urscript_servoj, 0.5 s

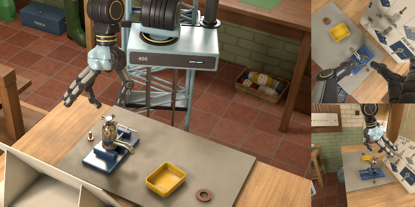R joints 11 4 -9 128 19 32 37, 579 -134 234, 34 5 -94, 31 -95 6, 41, tips 0 -34 176, 30 125 157, 0 31 178, -30 125 157. Torso joints 523. Base. Camera 1714 39 1144, -78 -2 -63, -6 100 4
servoj([0.1855, 0.0682, -0.1567, 2.2313, 0.3382, 0.5540, 0.6459])
rq_move(186)
set_thumb([0.000, -0.034, 0.176])
set_index([0.030, 0.125, 0.157])
set_middle([0.000, 0.031, 0.178])
set_ring([-0.030, 0.125, 0.157])
set_torso([0.523])
set_base([0.000, 0.000, 0.0000])

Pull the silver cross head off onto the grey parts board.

servoj([0.3243, 0.0732, -0.0216, 2.2350, 0.3510, 0.5477, 0.6295])
rq_move(185)
